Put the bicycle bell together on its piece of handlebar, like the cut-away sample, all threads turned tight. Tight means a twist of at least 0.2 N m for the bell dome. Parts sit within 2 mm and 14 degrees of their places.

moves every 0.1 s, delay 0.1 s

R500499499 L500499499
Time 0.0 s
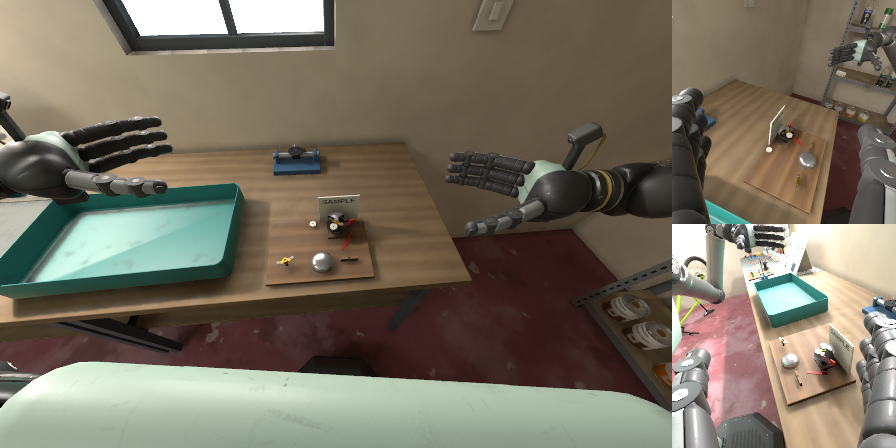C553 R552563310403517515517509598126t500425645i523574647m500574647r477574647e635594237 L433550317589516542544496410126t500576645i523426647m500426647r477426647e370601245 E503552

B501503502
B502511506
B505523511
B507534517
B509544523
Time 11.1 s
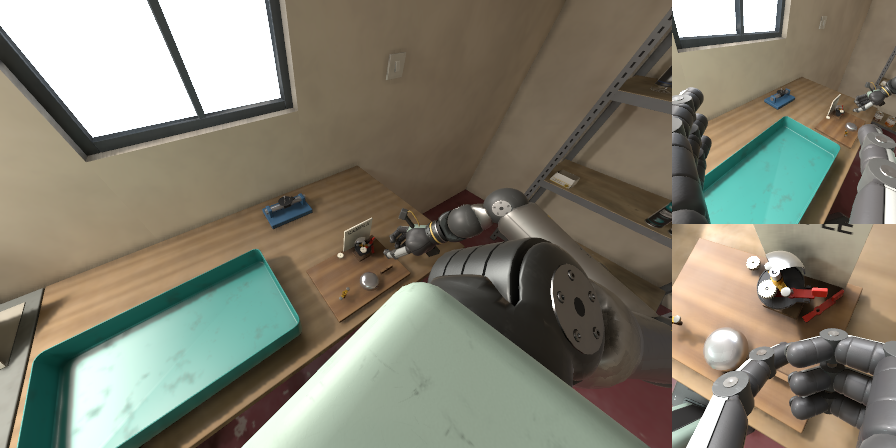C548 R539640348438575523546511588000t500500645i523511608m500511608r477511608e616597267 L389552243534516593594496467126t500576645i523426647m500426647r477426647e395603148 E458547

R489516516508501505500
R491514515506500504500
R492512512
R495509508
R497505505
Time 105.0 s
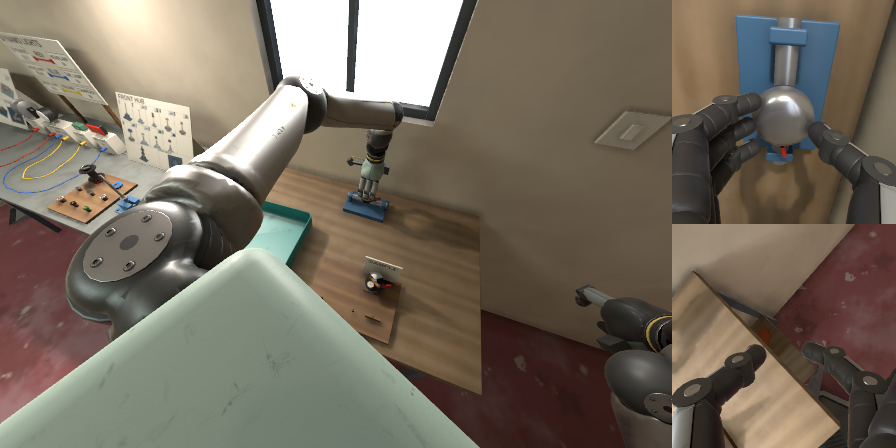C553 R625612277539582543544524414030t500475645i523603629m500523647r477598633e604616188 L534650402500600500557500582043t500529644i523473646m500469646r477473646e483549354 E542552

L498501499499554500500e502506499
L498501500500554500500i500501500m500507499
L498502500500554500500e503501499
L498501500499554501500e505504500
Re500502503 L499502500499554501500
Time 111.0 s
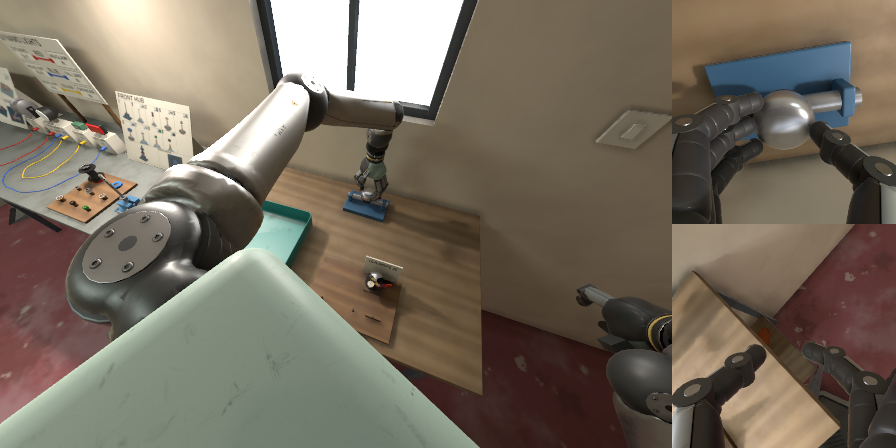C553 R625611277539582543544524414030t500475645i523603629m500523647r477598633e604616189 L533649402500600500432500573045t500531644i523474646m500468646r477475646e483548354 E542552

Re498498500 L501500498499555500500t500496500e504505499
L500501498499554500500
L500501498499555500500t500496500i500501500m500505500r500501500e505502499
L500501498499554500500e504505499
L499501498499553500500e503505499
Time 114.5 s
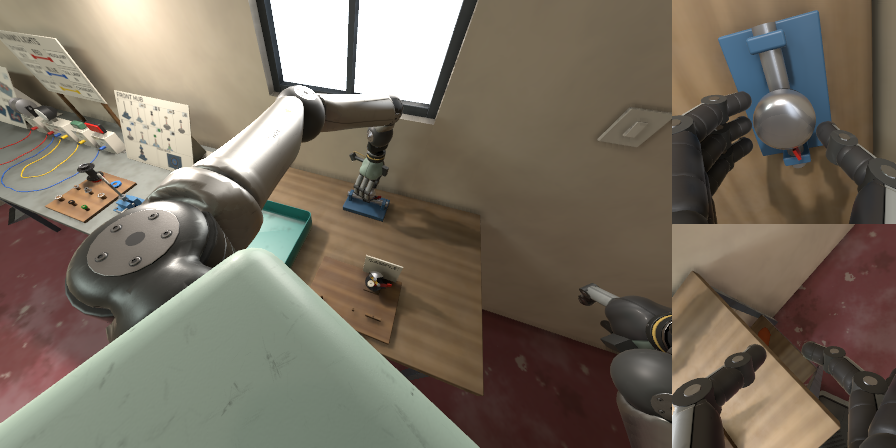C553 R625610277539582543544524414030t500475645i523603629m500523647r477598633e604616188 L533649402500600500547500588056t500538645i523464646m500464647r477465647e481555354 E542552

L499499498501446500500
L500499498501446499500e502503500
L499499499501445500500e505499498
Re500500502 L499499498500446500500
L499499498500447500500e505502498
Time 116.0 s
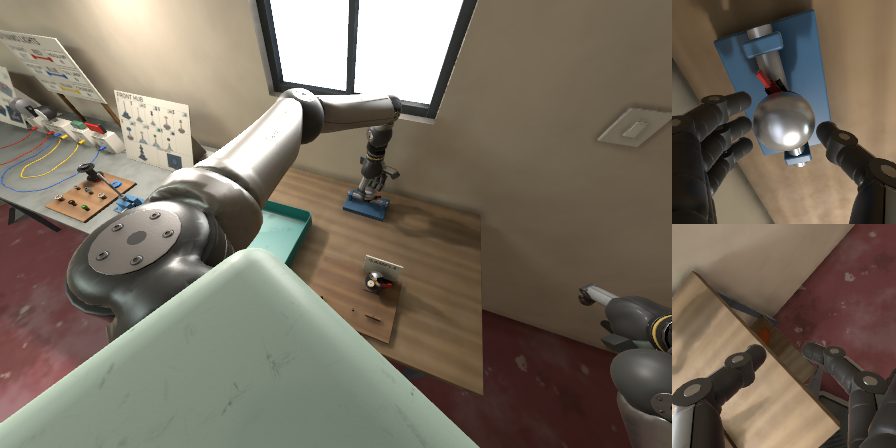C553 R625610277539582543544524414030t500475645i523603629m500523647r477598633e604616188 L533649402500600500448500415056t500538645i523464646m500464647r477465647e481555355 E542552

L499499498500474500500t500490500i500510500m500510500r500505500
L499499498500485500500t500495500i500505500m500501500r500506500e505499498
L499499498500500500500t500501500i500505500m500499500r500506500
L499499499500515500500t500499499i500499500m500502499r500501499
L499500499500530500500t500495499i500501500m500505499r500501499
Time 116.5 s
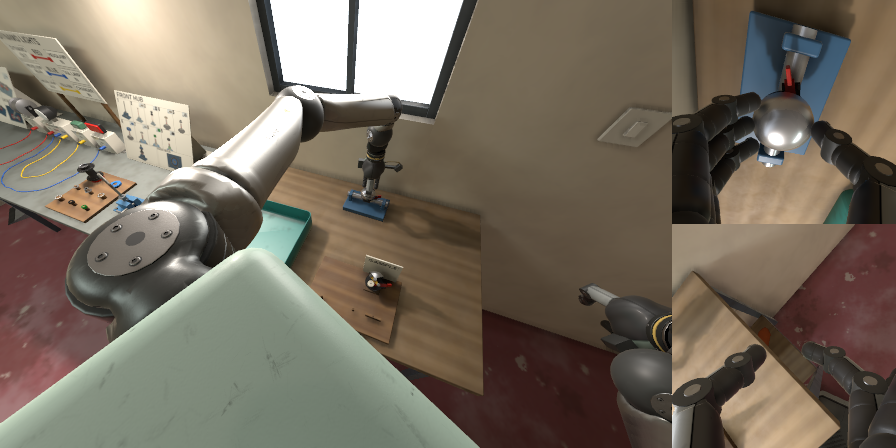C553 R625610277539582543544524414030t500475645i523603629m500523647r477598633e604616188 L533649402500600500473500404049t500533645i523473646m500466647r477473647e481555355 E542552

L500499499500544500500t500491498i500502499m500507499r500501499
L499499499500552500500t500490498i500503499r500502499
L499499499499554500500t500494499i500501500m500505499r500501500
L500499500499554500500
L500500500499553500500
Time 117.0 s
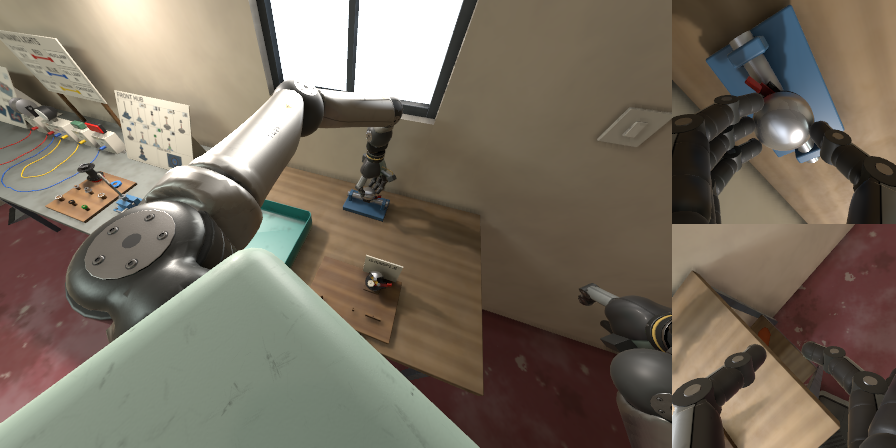C553 R625610277539582543544524414030t500475645i523603629m500523647r477598633e604616189 L533649402500600500408500461046t500531644i523474646m500468647r477474646e482551355 E542552

L500500500499553500500
L500500499499555499500e504497499
L500500499500555499500e501500499
Re500501502 L500500500500554500500e503503499
L500500499499553500500e505504498
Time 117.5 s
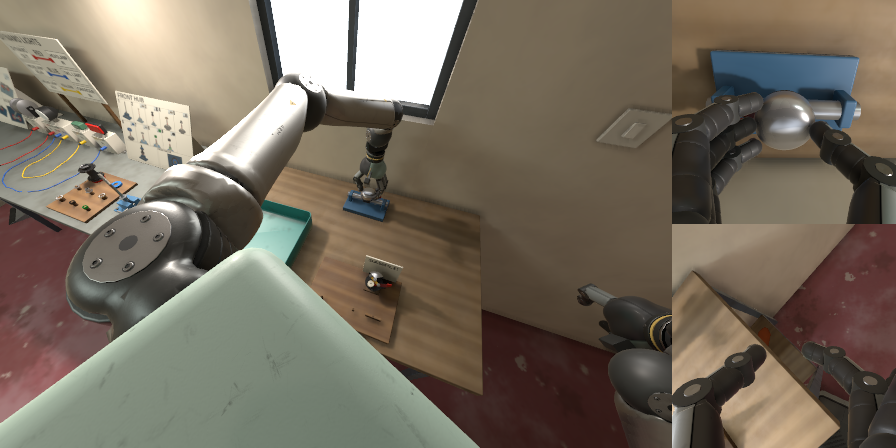C553 R625612277539582543544524414030t500475645i523603629m500523647r477598633e604617188 L533651402500600500419500559045t500531644i523474646m500469646r477473646e483550354 E542552

L500501498499554500500t500496500i500502500r500501500e503503499
L500501498499554500500m500504500e504502499
L500500498499553500500e505503499
L500501498499554500500e505503498
L500501498499555500500t500495499i500501500m500504500r500501500e504504500
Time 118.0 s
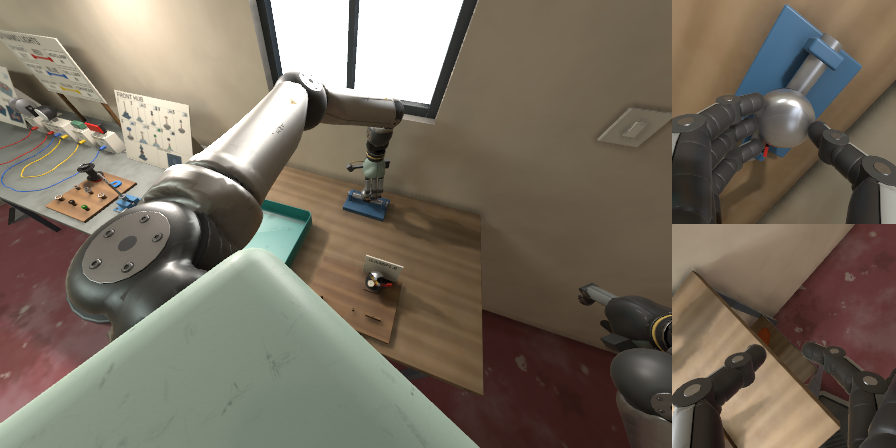C553 R625610277539582543544524414030t500475645i523603629m500523647r477598633e604616189 L533649402500600500508500600042t500529644i523475646m500470646r477474646e483548354 E542552

Re502499501 L499501498499554500500m500505500
L499501498499554500500r500501500e504502499
L500501498499554500500e504507500
L499502499499555500500i500501500m500506499r500501500
L499501499500553500500t500497500i500502500e502502499
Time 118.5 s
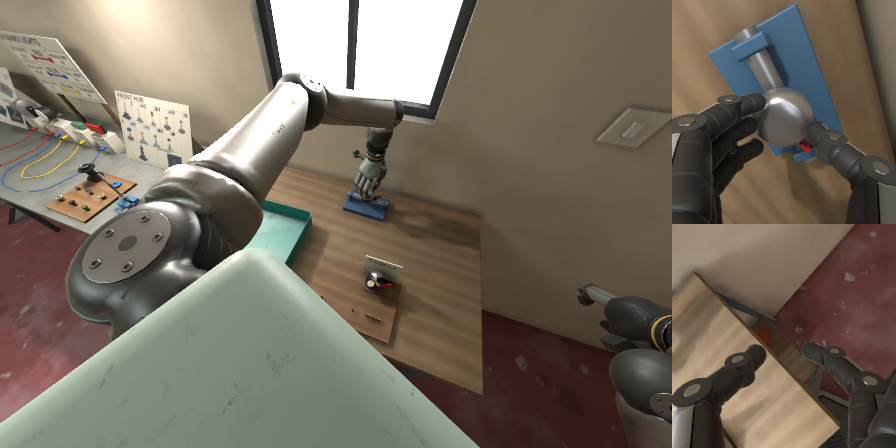C553 R625610277539582543544524414030t500475645i523603629m500523647r477598633e604616189 L533649402500600500590500544041t500528644i523476646m500469647r477475646e483548354 E542552

Re501499502 L499501499500554500500e502504500
L499502499499555500500m500507499e503505500
L499502499499555500500m500506499
L499501499500548500500t500499500i500500499m500503500
L500501499500537500500t500500499i500499500m500499500
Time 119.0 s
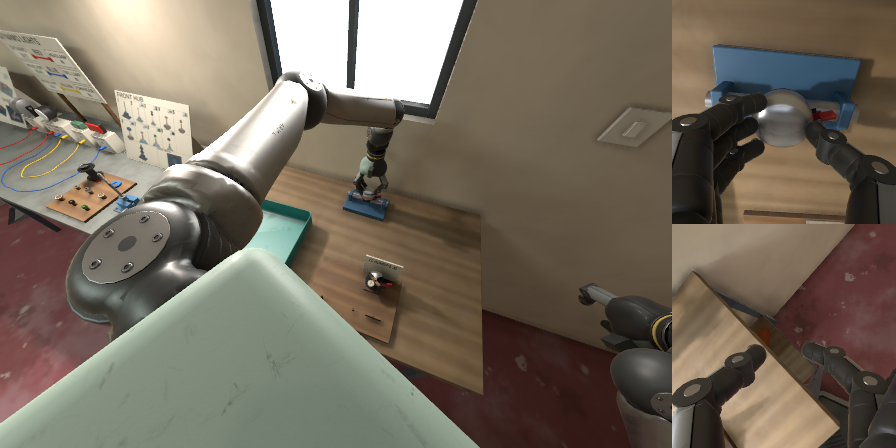C553 R625610277539582543544524414030t500475645i523603629m500523647r477598633e604616189 L533649402500600500584500446040t500527644i523477646m500470647r477476646e483547354 E542552

L500501499500525500500t500501500r500499500
L499502499500514500500i500498501m500498500
L499501499500506500500t500501500i500498500r500498500
L499501499500502500500t500502500i500497500m500498500r500498500
Lt500506500i500494500m500495500r500494500
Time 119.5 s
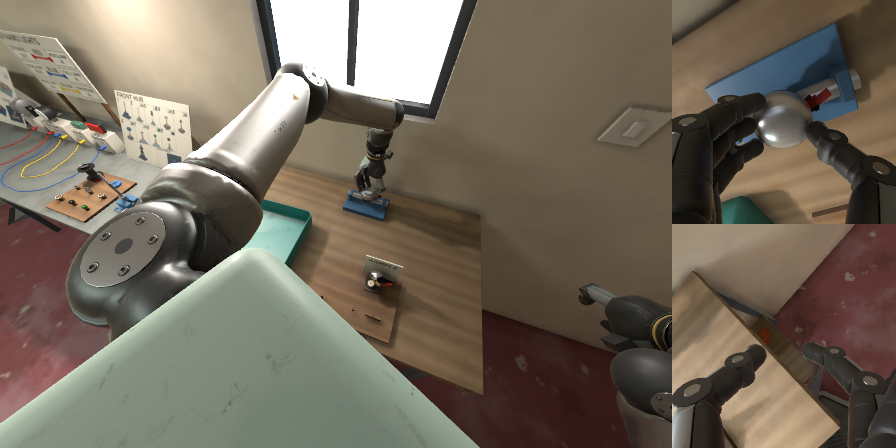C553 R625610277539582543544524414030t500475645i523603629m500523647r477598633e604616189 L533649402500600501561501421043t500528644i523476646m500468646r477475646e483545354 E542552

Lt500510500i500490500m500492500r500492500
Lt500511501m500492500r500492500
Lm500496500
L499498499500494500500t500502501m500501500
L499498499500483500500t500499500m500504500
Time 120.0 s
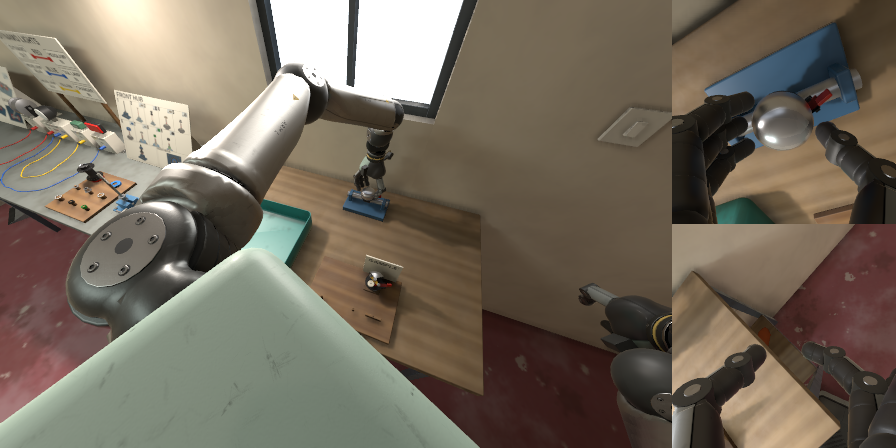C553 R625610277539582543544524414030t500475645i523603629m500523647r477598633e604616188 L533649402500600500562500422061t500539645i523466646m500460646r477466646e483545354 E542552

L499499498500469500500m500504500
L499500498501456500500t500498500m500503500
L499500499501449500500
L499499498501446500500
L499499498501446500500
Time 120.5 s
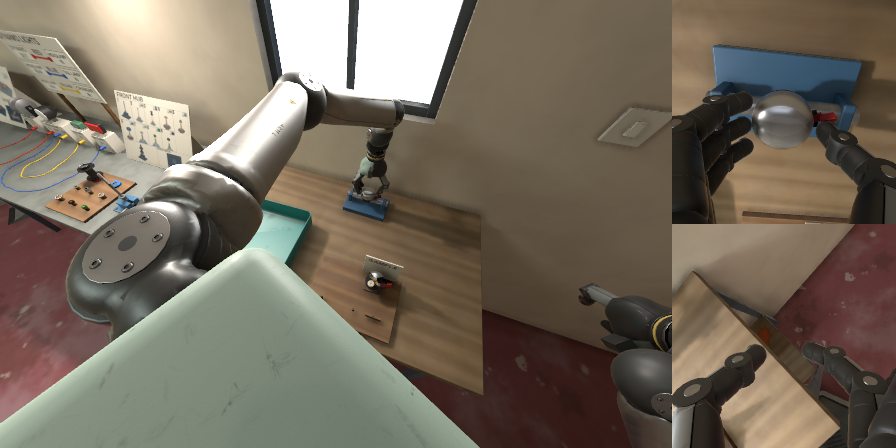C553 R625610277539582543544524414030t500475645i523603629m500523647r477598633e604616188 L533649402500600500599500484055t500537645i523465646m500464646r477465646e482550354 E542552

L499499498501446500500
L499499498501447500500
L499499498500446500500
L499500498500446500500e506506497
L499499498501446500500e504501499
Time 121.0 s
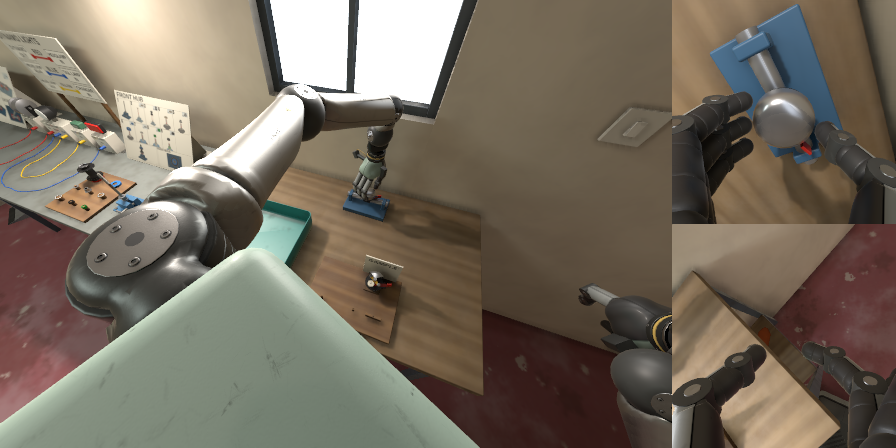C553 R625610277539582543544524414030t500475645i523603629m500523647r477598633e604616188 L533649402500600499563501577055t500537645i523465646m500464646r477465646e482555354 E542552

L499498499501447500500e504500499
L500498499501446500500
L500499498501446500500e505501499
L499500498501446500500
L499499499501446500500e504501499
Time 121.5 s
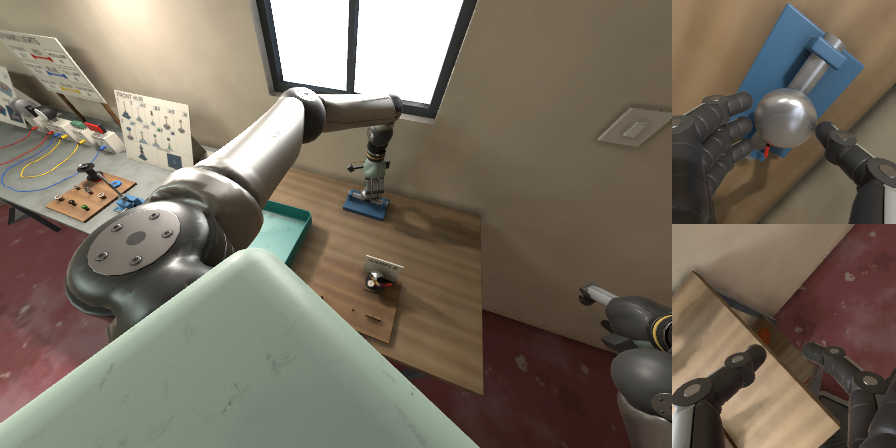C553 R625610277539582543544524414030t500475645i523603629m500523647r477598633e604616188 L533649402500600499466500594055t500537645i523465646m500464646r477465646e482555354 E542552

L498500498501447500500e503498499
L499498498501446500500
L499498499501446500500e504503498
L499500498501446500500e504502499
L500499498501446500500e504501499
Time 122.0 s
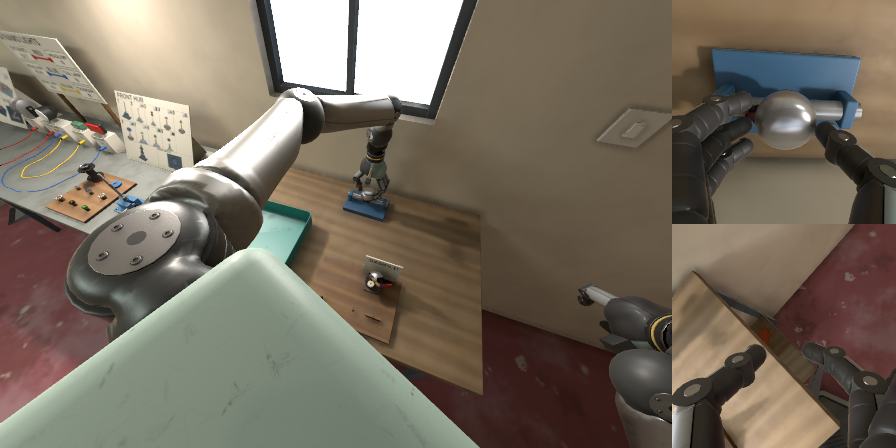C553 R625611277539582543544524414030t500475645i523603629m500523647r477598633e604616188 L533650402500600500402500520055t500537645i523465646m500464646r477465646e481556355 E542552

L499499498501446500500e504501499
L499499499501446499500e502501500
L499499499501446499500
L499499498501445500500e504502499
L499499498501452500500t500497500i500503500m500503500r500503500
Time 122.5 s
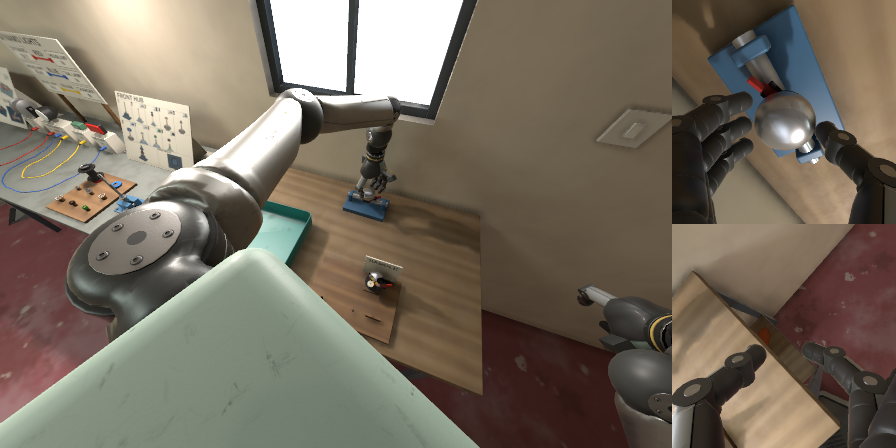C553 R625611277539582543544524414030t500475645i523603629m500523647r477598633e604616188 L533650402500600500433500426055t500537645i523465646m500464646r477465646e481556355 E542552

L500498499501463500500t500493500i500505500m500507500r500506500e505499499
L498499499500475500500t500495500m500510500r500509500
L499498498500486500500t500495500i500505500m500505500r500504500
L499500498500500500500t500501500i500504500m500499500r500504500
L499500498500515500500i500504500r500503500
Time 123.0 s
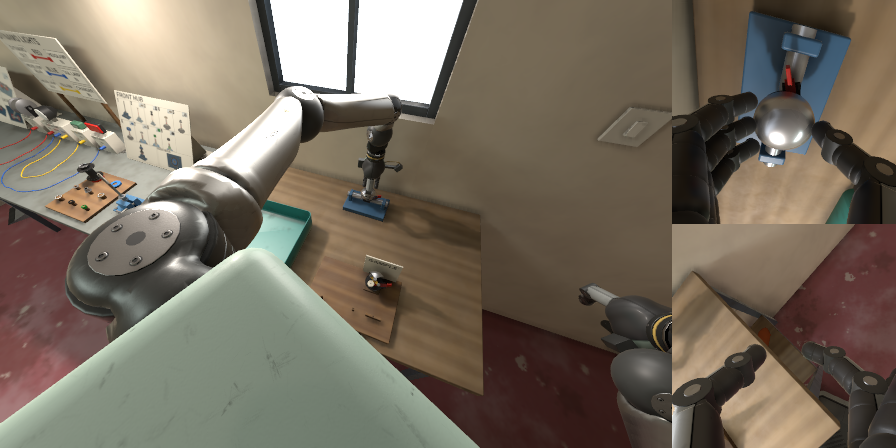C553 R625610277539582543544524414030t500475645i523603629m500523647r477598633e604616188 L533649402500600500478500402047t500533645i523471646m500468647r477472646e481555355 E542552

L499499499500530500500t500498499i500499500m500503499r500500501e504493498
L499499499499544500500t500494499i500501500m500505499r500501500
L500499499499552500500t500493499
L500499499500554500500
L500499499500554500500m500505500
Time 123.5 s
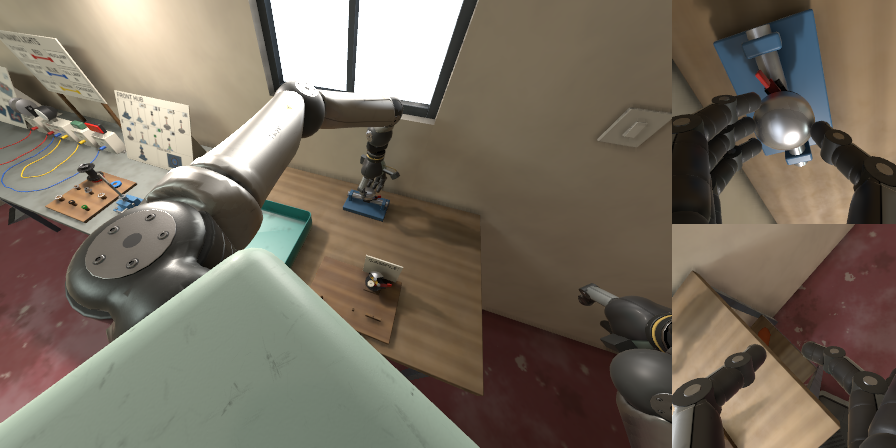C553 R625610277539582543544524414030t500475645i523603629m500523647r477598633e604616189 L533649402500600500418500442046t500532645i523473646m500468646r477474646e482551355 E542552

L499500500499554500500r500501500
L500500500499554500500t500495499i500501500
L500500500499554500500e505500500
Re500500502 L500500499499554500500e503504499
L500500499499554500500t500495499i500501500m500504499r500501500e504505499
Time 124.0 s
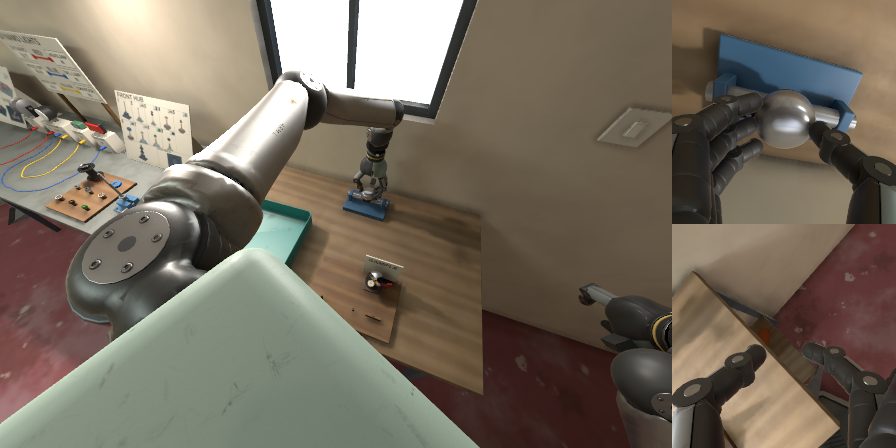C553 R625610277538582543544524414030t500475645i523603629m500523647r477598633e604616189 L533648402500600500409500540043t500530644i523474646m500470647r477475646e483548355 E542552

Re502496500 L500501499499554500500e503504499
L499501498499554500500
L499501498499554500500t500496500e504502499
L500501498499554500500e504506499
L500501499499554500500i500501500m500504500r500501500e504506499
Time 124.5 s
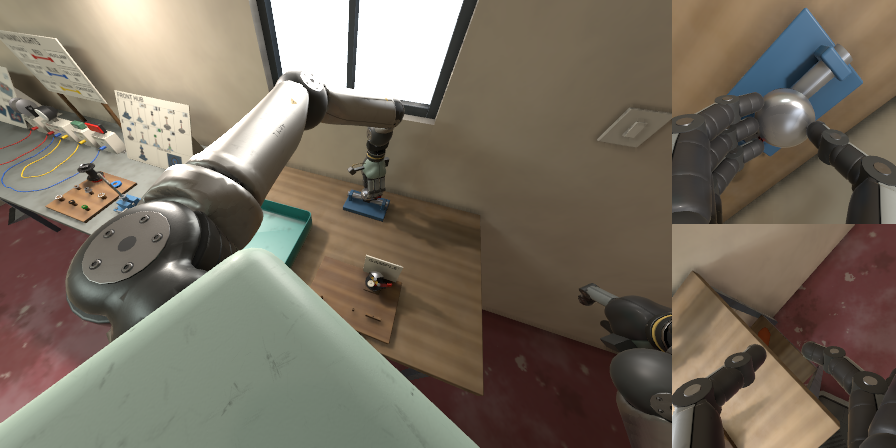C553 R625610277539582543544524414030t500475645i523603629m500523647r477598633e604616189 L533649402500600500488500599041t500529644i523474646m500470646r477475646e483549354 E542552

Re501499502 L500501498499554500500
L500501498499553500500e505500499
L500501498499553500500m500505499e504504499
L498502499499554500500t500497500i500501500m500506499r500501500e503505500
L498501499499554500500e503503499
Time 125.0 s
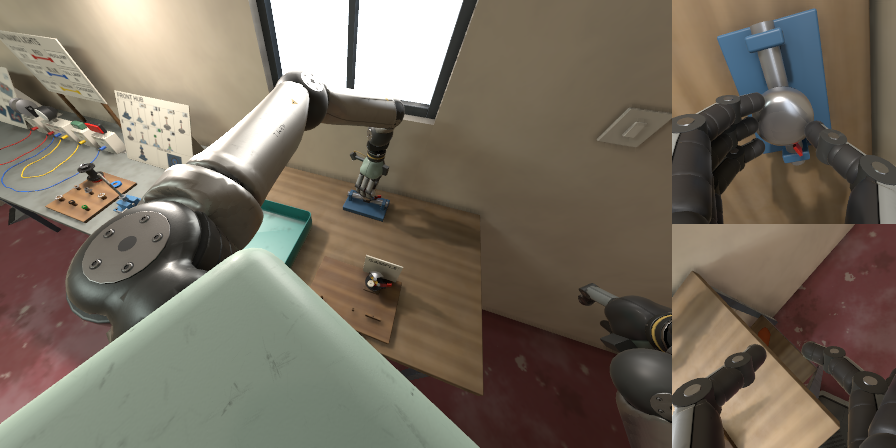C553 R625610277539582543544524414030t500475645i523603629m500523647r477598633e604616189 L533649402500600500579500562040t500527644i523475646m500470647r477476646e483548354 E542552

L499501499500554500500e502502499
Re501499502 L499502499500554500500e502504499
L499502499499554500500e503505500
L499501500499554500500
L499501500500548500500t500499500m500503500
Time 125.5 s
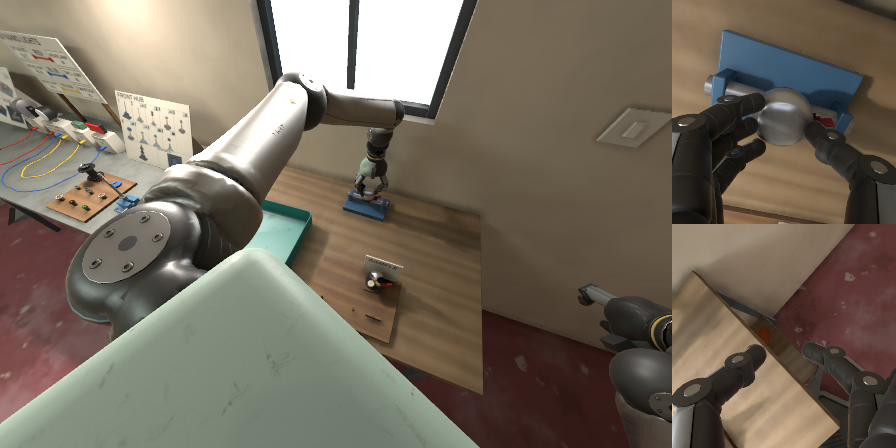C553 R625610277539582543544524414030t500475645i523603629m500523647r477598633e604616189 L533649402500600500593500464039t500526644i523476646m500470647r477477646e483548355 E542552

L499502499500537500500t500499500m500499500
L499502499500525500500t500501500i500499500r500499500
L499501499500515500500m500498500
L499501499500507500500t500502500i500498500m500498500r500498500
Lt500502500i500498500m500498500r500498500
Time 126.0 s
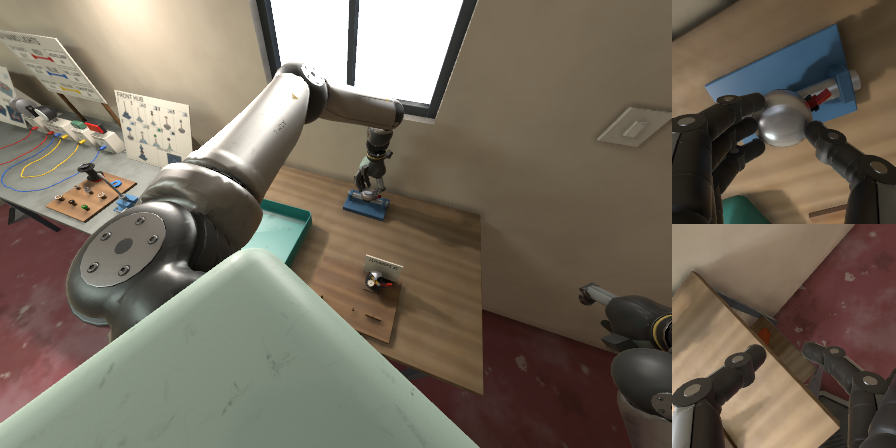C553 R625610277539582543544524414030t500475645i523603629m500523647r477598633e604616189 L533649402500600501562500421041t500527644i523475646m500469646r477476646e483545354 E542552

L499501499t500506500i500494500m500494500r500494500
Lt500510500i500492500m500492500r500491500
Lt500511500m500492500
Li500495500m500497500r500494500
L499499499500493500500t500502500m500501500
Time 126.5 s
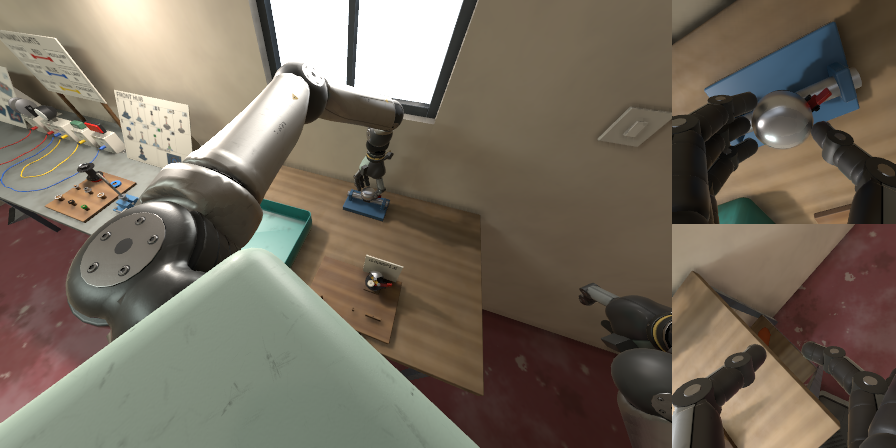C553 R625610277539582543544524414030t500475645i523603629m500523647r477598633e604616188 L533649402500600500561500421058t500536644i523467646m500461646r477468646e483545354 E542552

L499498499500483500500m500503500
L499499499500469500500m500504500
L499499498501455500500
L499500498501448500500
L499499499501446500500
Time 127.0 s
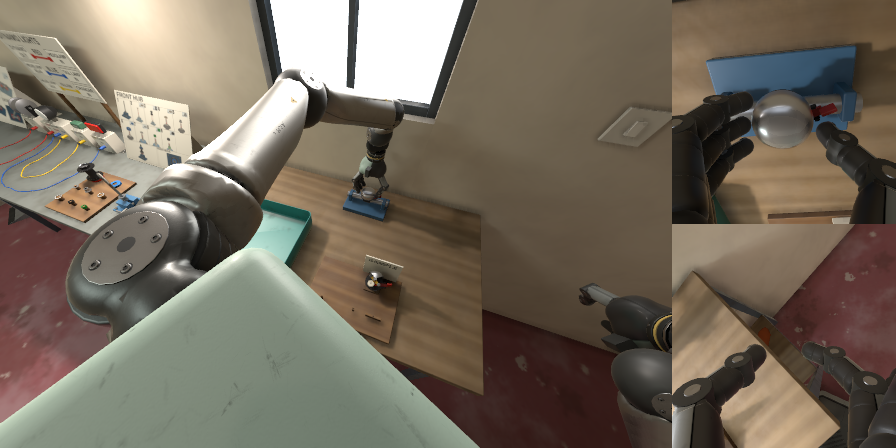C553 R625610277539582543544524414030t500475645i523603629m500523647r477598633e604616188 L533649402500600500594500466056t500537644i523466646m500464647r477466646e482549354 E542552

L499499498500447500500m500501500
L499499498500446500500
L499499498501446500500
L499500498501445500500
L499499499501446500500e505504498
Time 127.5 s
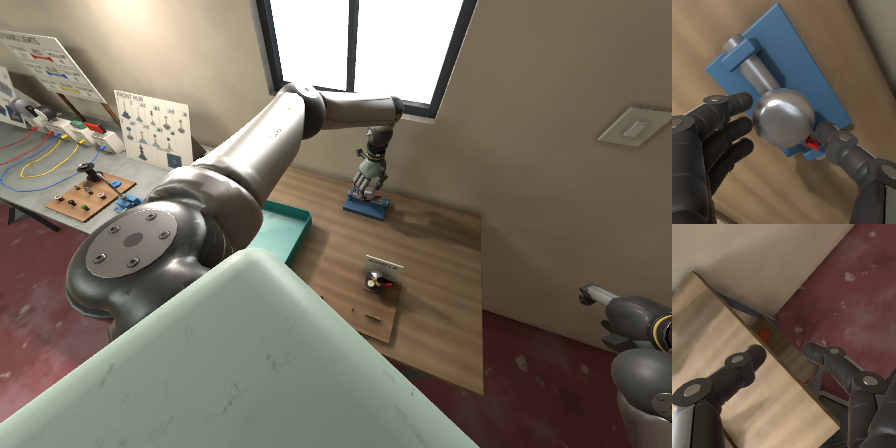C553 R625610277539582543544524414030t500475645i523603629m500523647r477598633e604616188 L533649402500600500577500563055t500537644i523466646m500465647r477466646e481555355 E542552

L499499499501446500500
L500499498501446500500e505500498
L499500498501445500500
L500498498501446500500e505499499
L498499498500446500500
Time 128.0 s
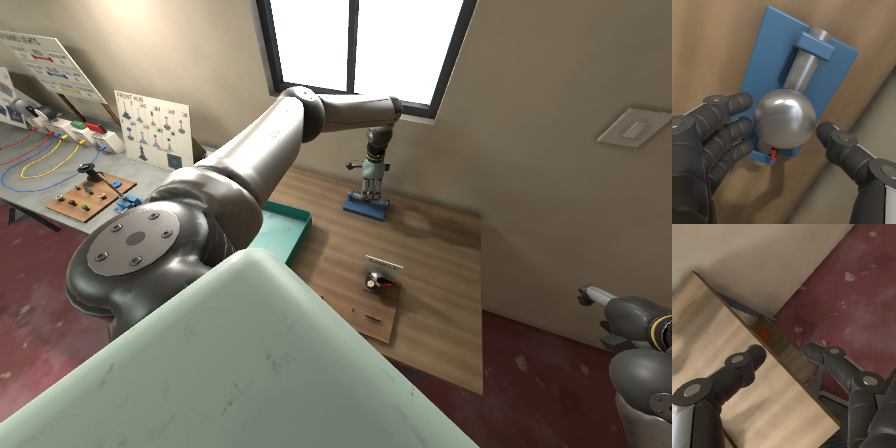C553 R625611277539582543544524414030t500475645i523603629m500523647r477598633e604616188 L533650402500600500485500599055t500537644i523466646m500465647r477466646e481555355 E542552

L499498499501445500500e505501499
L499500498501446500500
L500499498501446500500e504502498
L498499498501445500500e502501499
L499498499501446500500e504499498
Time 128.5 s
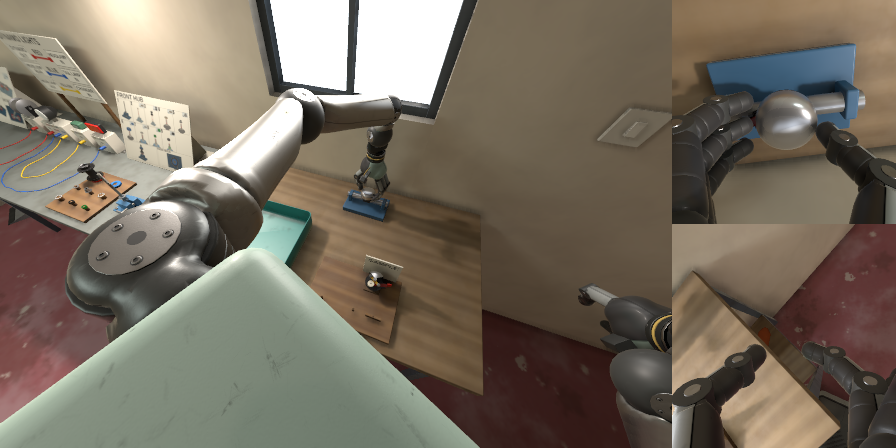C553 R625610277539582543544524414030t500475645i523603629m500523647r477598633e604616188 L533650402500600500407500537055t500537644i523466646m500465647r477466646e481555355 E542552

L499499499501446500500
L500499499501445499500e502502499
L499500498501446499500e501499500
L499498499501452500500t500497500i500503500m500503500r500503500
L499499498500463500500t500493500i500505500m500505500r500504500e505503498
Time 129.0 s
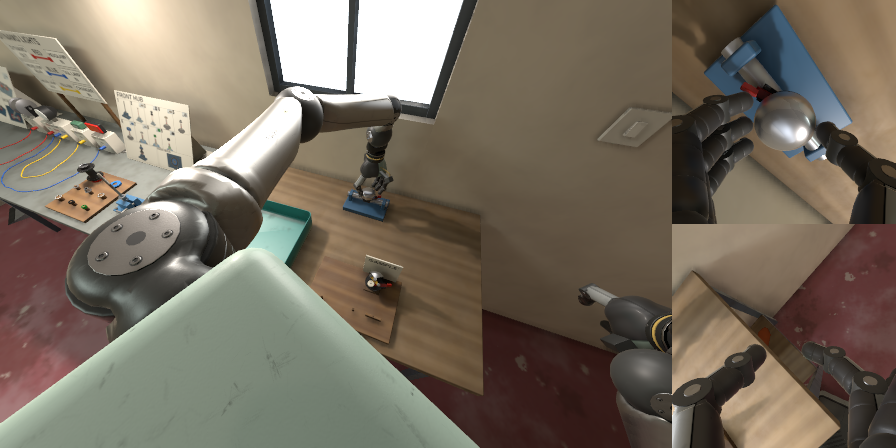C553 R625610277539582543544524414030t500475645i523603629m500523647r477598633e604616188 L533649402500600500420500440055t500537644i523466646m500465647r477466646e481556355 E542552

L499499498500475500500t500490500m500505500r500504500
L499498499501485500500t500496500i500505500m500501500r500504500e503499499
L499500498500500500500t500502500i500505500m500499500r500504500
L499500498500515500500r500504500
L500499499500530500500i500503500r500504500
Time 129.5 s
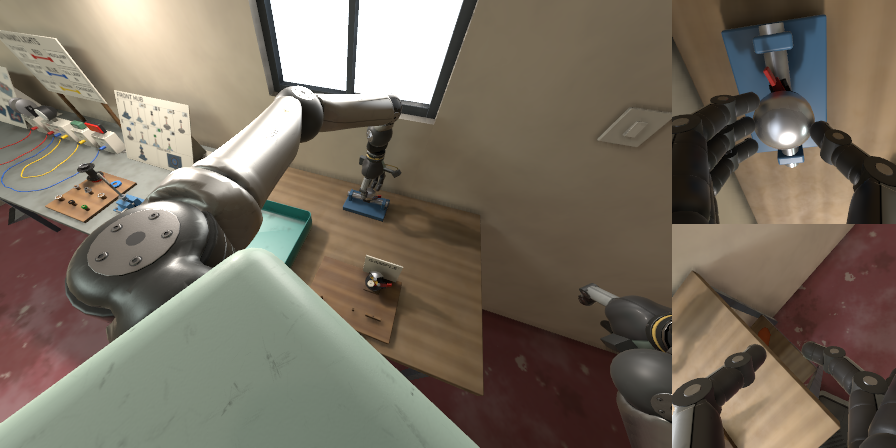C553 R625610277539582543544524414030t500475645i523603629m500523647r477598633e604616189 L533649402500600500439500421049t500533644i523473646m500467647r477471646e481555355 E542552

L500499499499543500500t500496500i500499500m500502500r500499500e507491498
Re500500502 L500499499499550500500t500492500i500501500m500504500r500501500
L499498499500552500500t500493500r500499500
L499498500500551499500t500494499r500501500
L499500499499551500500t500494499i500502500m500503499r500502500
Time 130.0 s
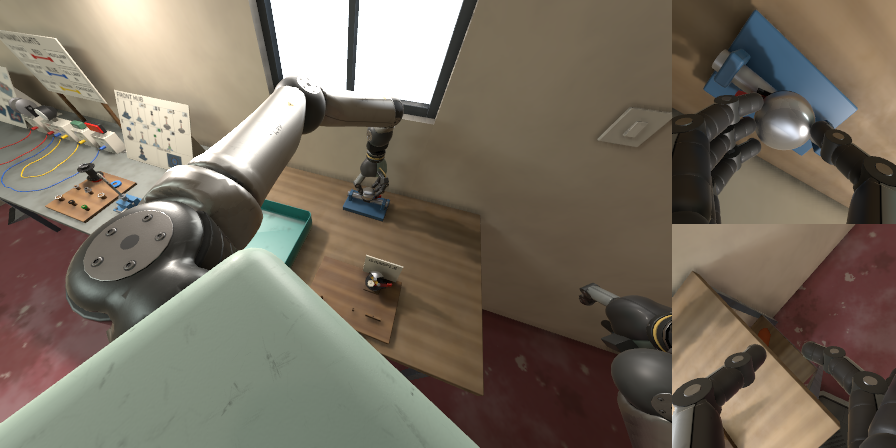C553 R625610277539582543544524414030t500475645i523603629m500523647r477598633e604616189 L533649402500600500400500494045t500531645i523474646m500469647r477473646e482549355 E542552

L500500500499552500500m500504499e507500498
L501500500499552500500e506506499
L500501499499552500500i500501500r500501500
L500501498500552500500e502504499
Re501498501 L500500498499552500500
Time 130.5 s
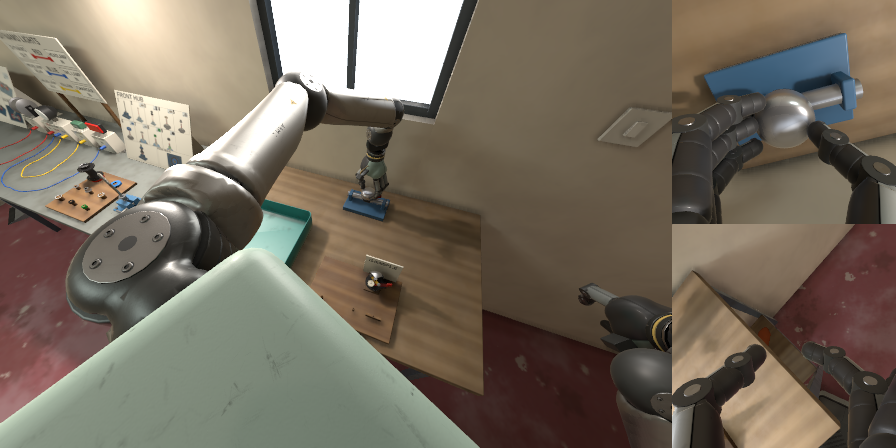C553 R625610277539582543544524414030t500475645i523603629m500523647r477598633e603617189 L533649402500600500440500580042t500529644i523476646m500470646r477475646e483548354 E542552

L500501498499552500500t500495500i500501500m500503500r500501500e504503500
L500501498499552500500e504505499
L499501498499551500500i500501500m500503500r500502500e503506499
Re500499501 L499501498499551500500r500501500
L499501498499552500500t500497499i500502500m500504500e504503500
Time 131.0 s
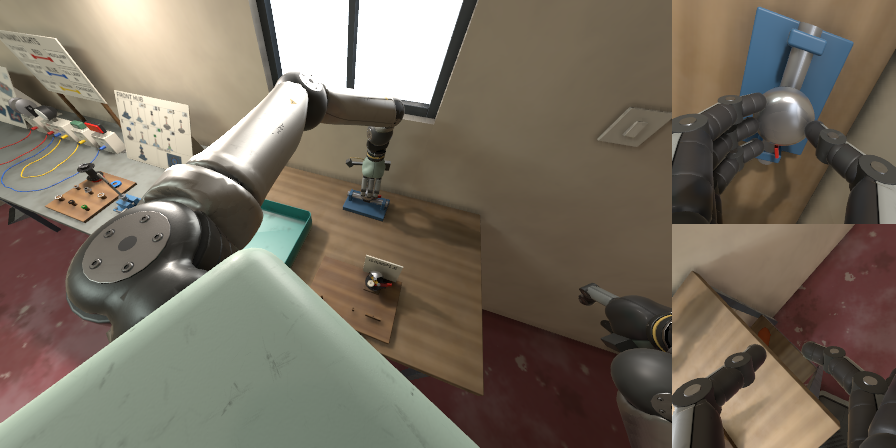C553 R625610277539582543544524414030t500475645i523603629m500523647r477598633e604616189 L533649402500600500534500594039t500527645i523476646m500471646r477476646e483548354 E542552

L499502498499553500500
L499502498499552500500t500496499i500503499m500505499r500502500e504503499
L499502499500551500500e502504500
L499502499500552500500i500504499e502503499
L499501499499553500500e504504499
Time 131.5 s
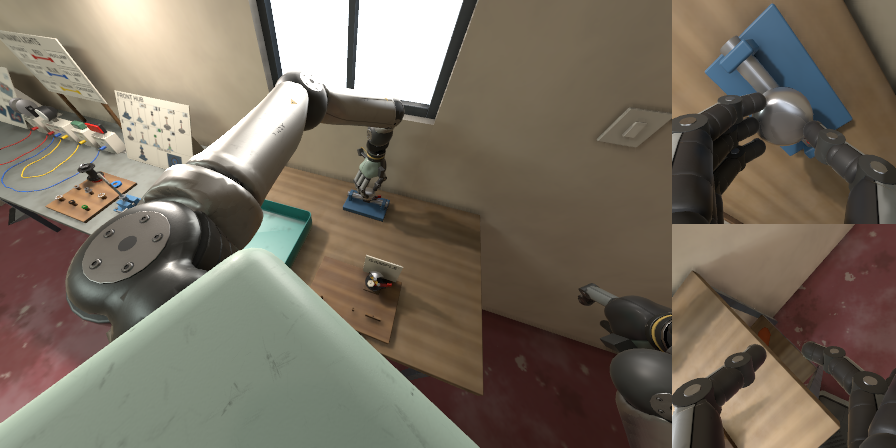C553 R625610277539582543544524414030t500475645i523603629m500523647r477598633e603616189 L533649402500600500597500523038t500526644i523476646m500471646r477478646e483548355 E542552

Re502499501 L499501499499552500500e504504499
L499502499500547500500t500499500i500501500m500503500
L499502499500536500500t500501500i500499500m500500501e503500499
L499501500500525500500m500499500r500499500
L499501500500515500500t500501500i500498500m500499500
